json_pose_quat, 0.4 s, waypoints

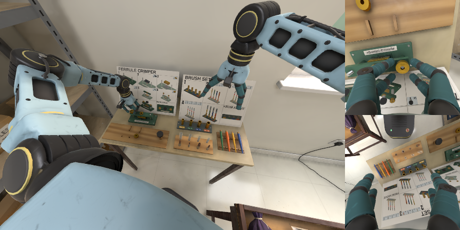R 487 46 368, 0 0 -100, 0 100 0, 112, tips 19 -66 131, 19 66 131, -19 66 131, -19 -66 131. L 414 526 83, 0 0 -100, -21 98 0, 30, tips 19 23 131, 19 -23 131, -19 -23 131, -19 23 131. Base. Camera 119 41 661, 54 32 -78, 51 -86 0
{"right": {"position": [0.487, 0.046, 0.368], "rotation": [0.001, 0.000, -1.000, 0.001], "gripper": 0.112, "thumb": [0.019, -0.066, 0.131], "index": [0.019, 0.066, 0.131], "middle": [-0.019, 0.066, 0.131], "ring": [-0.019, -0.066, 0.131]}, "left": {"position": [0.414, 0.526, 0.083], "rotation": [0.001, 0.103, -0.995, 0.001], "gripper": 0.030, "thumb": [0.019, 0.023, 0.131], "index": [0.019, -0.023, 0.131], "middle": [-0.019, -0.023, 0.131], "ring": [-0.019, 0.023, 0.131]}, "base": [0.000, 0.000, 0.000]}

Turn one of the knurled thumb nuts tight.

{"right": {"position": [0.487, 0.046, 0.369]}, "left": {"position": [0.412, 0.540, 0.087], "rotation": [0.002, 0.612, -0.791, 0.001], "gripper": 0.029, "index": [0.019, -0.024, 0.131]}}
